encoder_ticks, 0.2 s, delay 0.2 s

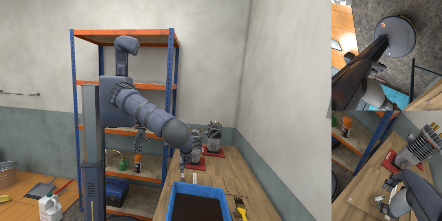R joints 66 55 -105 114 63 -28 -2, 402 -135 101, -1 0 -100, 37 93 0, 33, tips 14 23 124, 24 70 125, 6 71 125, -10 40 66, -21 39 59. L joints -38 14 9 136 54 -102 136, 199 149 119, 26 -88 -40, 57 -20 80, 96, tips 15 12 123, 21 -106 124, 4 -106 125, -13 -107 122, -28 -104 102. Torso joints 824. Base. Camera 116 -969 602, 20 96 -18, 98 -19 5
2796,2676,851,3341,2762,1727,2021,33,14,23,124,24,70,125,6,71,125,-10,40,66,-21,39,59,1610,2207,2153,3598,2661,885,3598,96,15,12,123,21,-106,124,4,-106,125,-13,-107,122,-28,-104,102,824,0,0,2048

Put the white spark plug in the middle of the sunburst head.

2778,2633,816,3267,2770,1782,1986,33,15,22,124,24,71,125,6,71,125,-10,40,66,-21,39,60,1609,2207,2153,3599,2661,885,3598,96,15,12,123,21,-106,124,4,-106,125,-13,-107,122,-28,-104,102,824,0,0,2048
